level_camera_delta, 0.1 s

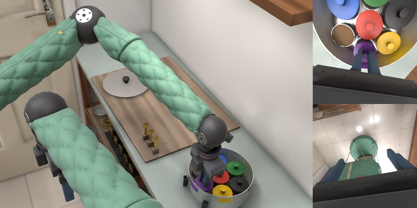R -223 714 586, 0 100 0, 45 0 -89, 110. L 153 910 739, 0 100 0, 45 0 -89, 14. Base. Camera 975, 0 63 77, 100 -1 0

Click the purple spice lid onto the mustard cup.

R500500500 L499510500500500500486 B500500500
